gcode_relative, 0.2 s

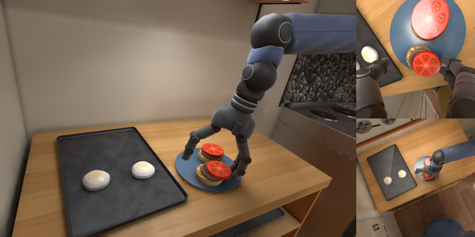R 623 -267 944, 16 14 -98, -75 -63 -21, 124, tips 0 -74 177, 15 73 178, -15 73 178. Base. Camera 403 183 1282, 58 -71 -41, -72 -67 14

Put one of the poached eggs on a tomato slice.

G91 G1 X5.1 Y4.5 Z1.6 A0.0 B0.0 C0.0 S124.6
M100 (base) 0.0 0.1 0.0
